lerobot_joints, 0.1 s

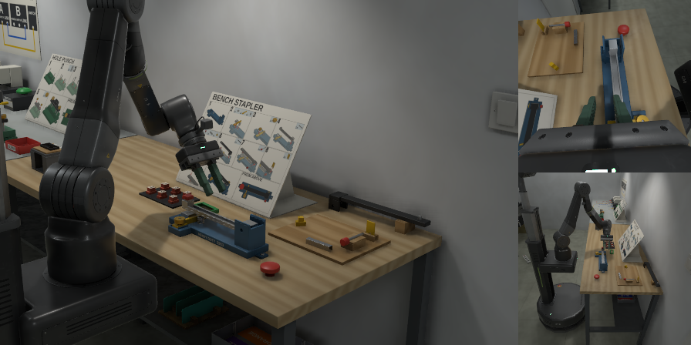R joints -28 34 109 -38 63 -37, 448 13 108, 1 -62 -79, -100 -1 0, 32. Torso joints 413. Base. Camera -596 -1212 668, 67 68 -30, 72 -70 2
{"j1.pos": -28.5, "j2.pos": 34.2, "j3.pos": 108.5, "j4.pos": -37.7, "j5.pos": 63.1, "j6.pos": -37.1, "grip.pos": 29, "t1.pos": 412.8, "forward.pos": 0.0, "left.pos": 0.0, "turn_left.pos": 0.0}

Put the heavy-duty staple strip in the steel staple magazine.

{"j1.pos": -21.5, "j2.pos": 35.1, "j3.pos": 109.0, "j4.pos": -43.5, "j5.pos": 60.2, "j6.pos": -39.2, "grip.pos": 29, "t1.pos": 412.8, "forward.pos": 0.0, "left.pos": 0.0, "turn_left.pos": 0.0}
